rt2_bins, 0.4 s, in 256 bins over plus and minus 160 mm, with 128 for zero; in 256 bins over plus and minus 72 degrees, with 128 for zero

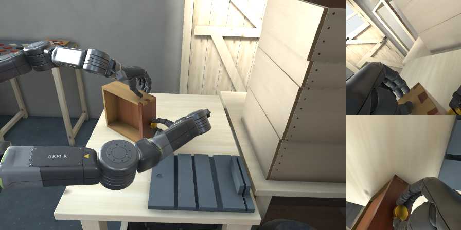R 596 -186 101, -16 99 0, -3 -1 -100, 22, tips 16 28 124, 24 65 126, 6 66 125, -10 41 57, -21 40 52. L 593 -118 220, 34 -1 -94, -94 2 -34, 14, tips 15 -32 124, 21 -62 125, 4 -61 125, -13 -62 122, -28 -64 109. Base. Camera 96 -798 642, 59 61 -53, 73 -68 4

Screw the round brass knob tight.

0 127 127 128 143 54 122 179 128 123 129 128 132 129 128 133 129 129 127 128 128 128 128 128 128 128 128 128 128 203 128 128 128 128 128 128 128 128 128 128 128 128 128 128 128 128 128 128
